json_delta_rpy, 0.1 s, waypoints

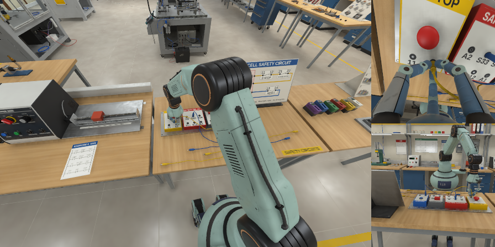R 524 192 77, 1 -1 -100, -25 -97 0, 10, tips 0 -12 148, 11 6 148, -12 7 148. Base. Camera 45 200 715, 58 -8 -81, -14 -99 0

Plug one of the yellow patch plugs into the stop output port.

{"arm": {"position": {"x": 0.0, "y": 0.0, "z": -0.6}, "rotation": {"roll": -0.2, "pitch": 0.2, "yaw": 0.0}, "grip": 0.00, "thumb": {"thumb_x": 0.0, "thumb_y": 13.9, "thumb_z": -8.6}, "index": {"index_x": -18.9, "index_y": -11.0, "index_z": -13.6}, "middle": {"middle_x": 19.5, "middle_y": -11.0, "middle_z": -13.5}}, "base": {"forward": 0.3, "left": 0.1, "turn_left": 0.0}}
